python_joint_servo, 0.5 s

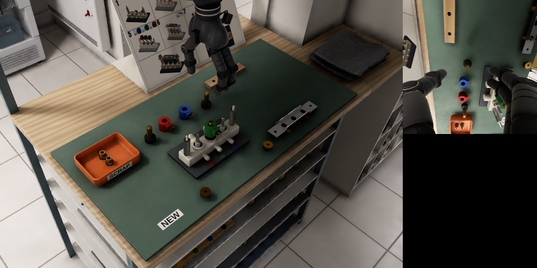R joints 116 24 -120 90 -73 27 -22, 832 -127 119, -6 1 -100, -100 7 6, 91, tips 0 -63 177, 15 51 178, -15 51 178. Torso joints 604. Base. Camera 298 534 785, 44 -54 -72, -75 -66 4
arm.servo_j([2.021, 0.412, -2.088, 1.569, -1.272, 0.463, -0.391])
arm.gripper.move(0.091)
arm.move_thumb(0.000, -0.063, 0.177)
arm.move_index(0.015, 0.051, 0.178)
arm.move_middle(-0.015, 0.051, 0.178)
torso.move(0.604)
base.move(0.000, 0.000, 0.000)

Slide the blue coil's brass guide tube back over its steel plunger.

arm.servo_j([1.997, 0.418, -2.090, 1.566, -1.256, 0.435, -0.374])
arm.gripper.move(0.051)
arm.move_thumb(0.000, -0.042, 0.177)
arm.move_index(0.015, 0.029, 0.178)
arm.move_middle(-0.015, 0.028, 0.178)
